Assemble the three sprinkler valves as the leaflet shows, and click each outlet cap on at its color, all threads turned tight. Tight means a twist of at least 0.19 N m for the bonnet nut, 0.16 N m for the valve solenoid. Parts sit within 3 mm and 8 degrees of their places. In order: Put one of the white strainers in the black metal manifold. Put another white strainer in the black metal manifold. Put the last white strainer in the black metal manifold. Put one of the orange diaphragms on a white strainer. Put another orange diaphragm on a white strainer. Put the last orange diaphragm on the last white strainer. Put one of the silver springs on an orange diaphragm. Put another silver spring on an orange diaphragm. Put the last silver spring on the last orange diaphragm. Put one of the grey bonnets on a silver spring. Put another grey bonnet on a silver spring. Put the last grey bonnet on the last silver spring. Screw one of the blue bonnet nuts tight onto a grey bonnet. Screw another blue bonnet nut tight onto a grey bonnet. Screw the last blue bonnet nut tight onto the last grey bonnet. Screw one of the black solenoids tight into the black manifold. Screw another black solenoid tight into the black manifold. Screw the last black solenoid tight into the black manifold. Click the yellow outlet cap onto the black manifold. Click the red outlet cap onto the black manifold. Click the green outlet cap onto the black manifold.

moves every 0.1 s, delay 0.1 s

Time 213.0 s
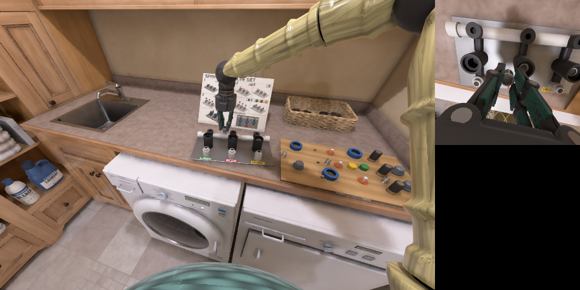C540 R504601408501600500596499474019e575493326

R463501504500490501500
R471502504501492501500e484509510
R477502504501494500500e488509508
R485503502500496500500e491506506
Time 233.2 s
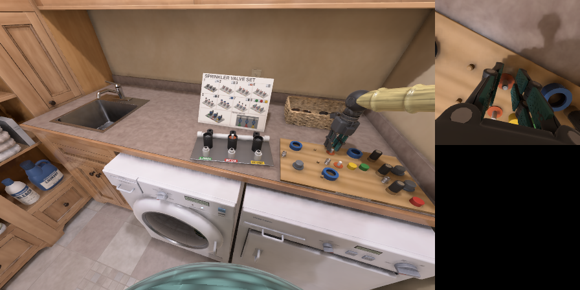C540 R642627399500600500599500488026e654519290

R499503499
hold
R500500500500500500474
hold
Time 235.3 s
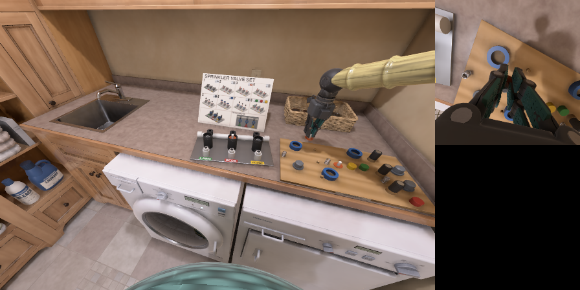C540 R606607402501600500599499488011e639504296

R445492505e473489517
R445494504e473490517
R446495504e472491517
R447495504e471492518
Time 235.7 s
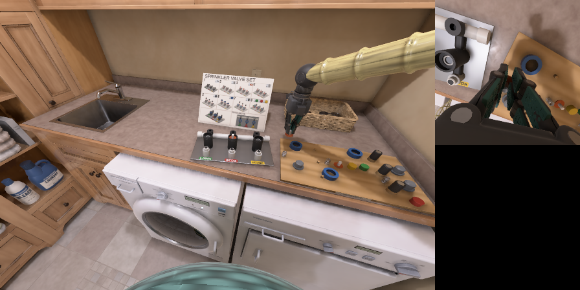C540 R579603404500600500599500488011e624498305

R449497504e472494517
R455500504e474496516
R463504503e478498514
R472508502e484501512
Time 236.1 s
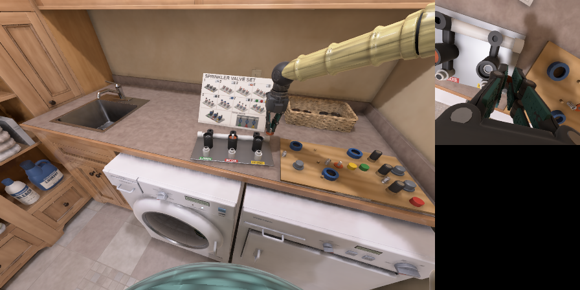C540 R559603406501600500599499488011e612495312

R480512501
R489511501
R496508500
R499504500
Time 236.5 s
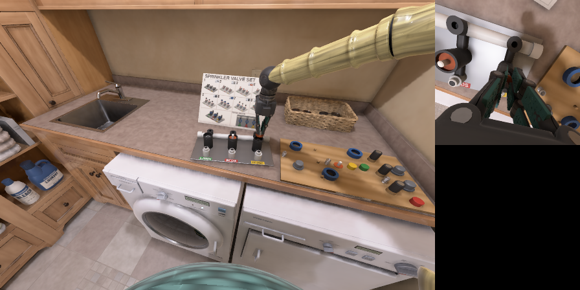C540 R551607407500600500599500488011e609496315

hold
hold
R500504499
R501508499
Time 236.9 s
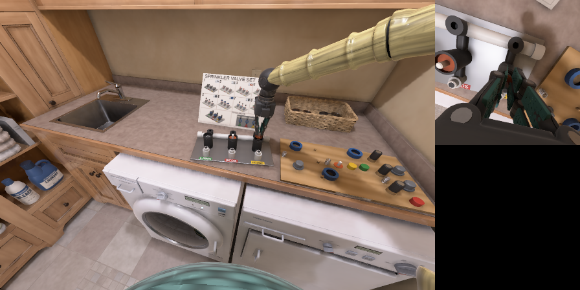C540 R551608407500600500599500488011e608497316

R501511500
R500511500
R500509500
R500506499
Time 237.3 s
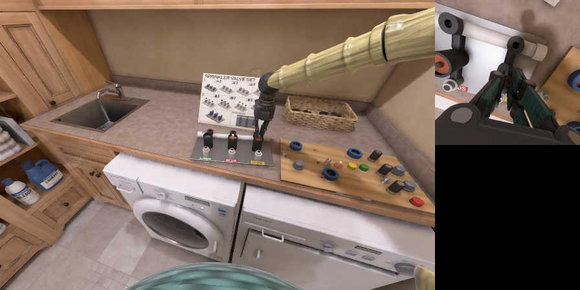C540 R551612407500600500599500488011e608498317

R500503499
R499501500
hold
hold
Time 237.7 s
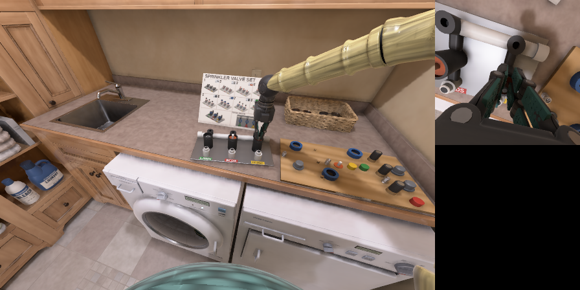C540 R551614407500600500599500488011e608498318

R499500500500500500510
hold
hold
hold
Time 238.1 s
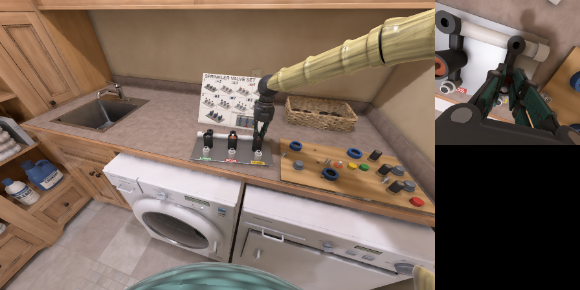C540 R551614407500600500599500488021e608498318

R501497500
R501489500e504498496
R502481499e506495493
R506476497500501500500e507492489
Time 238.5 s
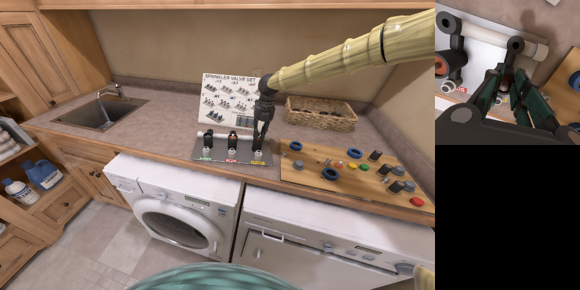C540 R551612407500600500599500488021e608498317

R518478494500502500505
R532484489500504500500
R544493486500506500500e528497475
R550498484500506500500e532500474
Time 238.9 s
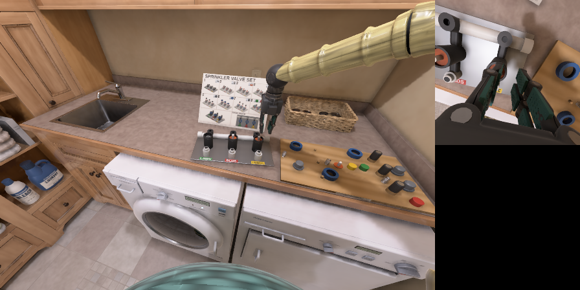C540 R562603403500600501599500484026e618494307

R553502483499507500500e532502474
R553503483499507500500e531502474
R552505483500506499500e530504473
R552505482500506499500e528505473
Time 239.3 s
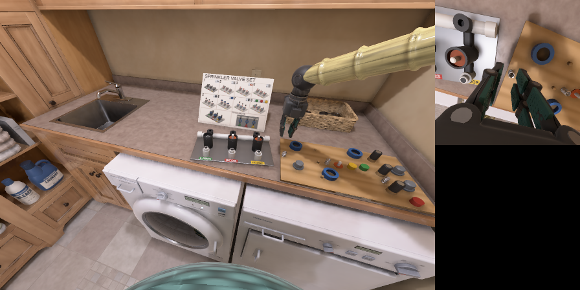C540 R582604397499600500597501475026e628495298

R552506482499507499500e527506474
R553507483499507500500e526507474
R553508483500507499500e525508474
R552509483500507499500e524510474
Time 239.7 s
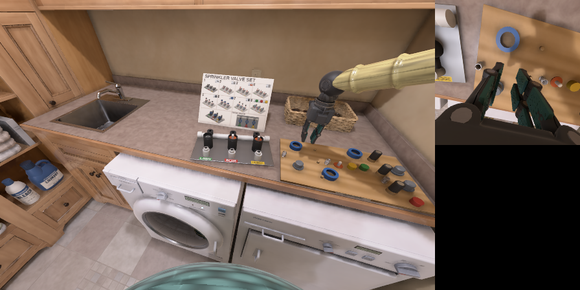C540 R604606389499600500594501466026e641498286

R549509484500506499500e522510477
R548511484500506499500e521511478
R544512486500506499500e518511481
R538513487499505500500e515511485
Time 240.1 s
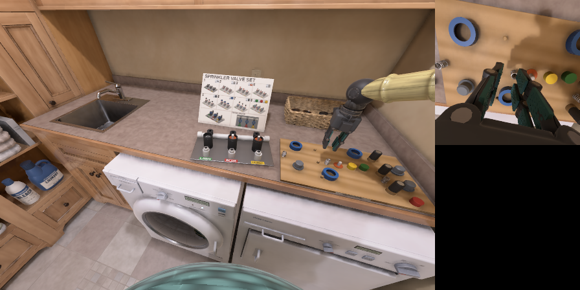C540 R629612381500600501590501456026e653504273

R529514490499504500500e511510490
R521516493500503499500e508508495
R512514496e505506499
R506511498
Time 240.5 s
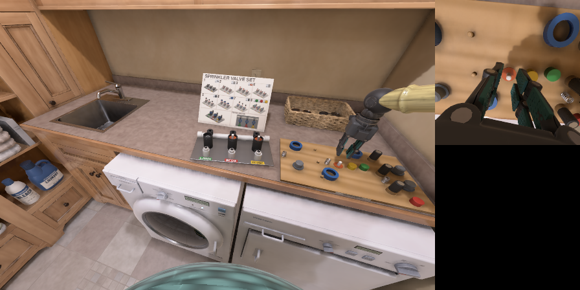C540 R640617377499600500587501451026e657508270

R501506499
R499502500
hold
hold
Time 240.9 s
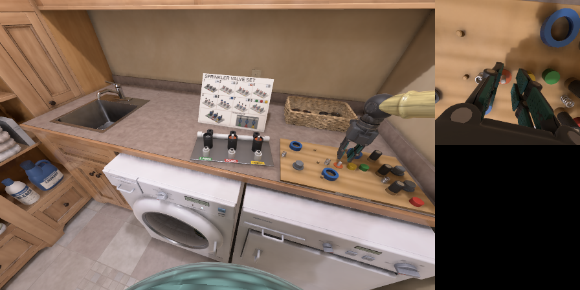C540 R642621377500600500587500451026e658509271

R497505501
R496510501
R496514501
R498514500
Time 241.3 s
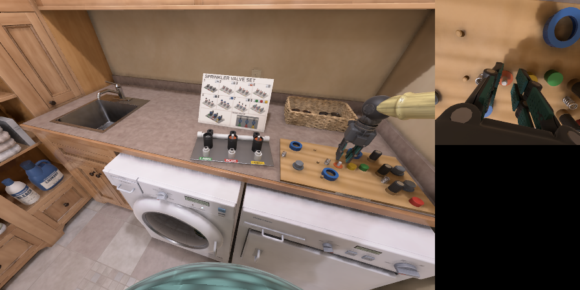C540 R641623377500600500587500451026e657509272

R499511500
R499507500e502505502
R499503500
hold
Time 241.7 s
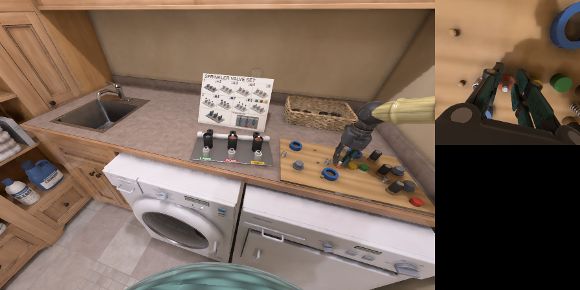C540 R641628377500600500587500451026e657511274

hold
R499499499500500500474
hold
R500500500
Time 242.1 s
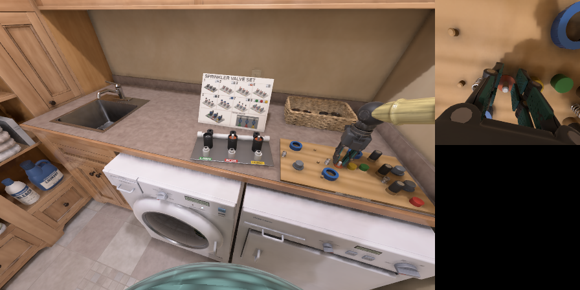C540 R641628377500600500587500451013e658511274

hold
hold
hold
R499493500
R499485500
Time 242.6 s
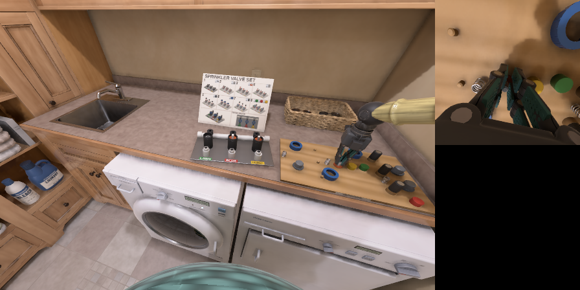C540 R641628377500600500587500451011e658511274

R498478500
R495474500e498492493
R484475504500499500500e494490498
R472478507499498500500e488487506
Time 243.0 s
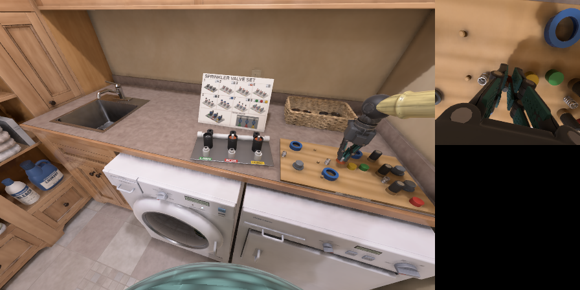C540 R639619378500600500587500451011e656507271

R460481510499497500500e483485513
R452484511500497500500e481485517
R449487511500496500500e479486519
R449489511500496500500e478487521
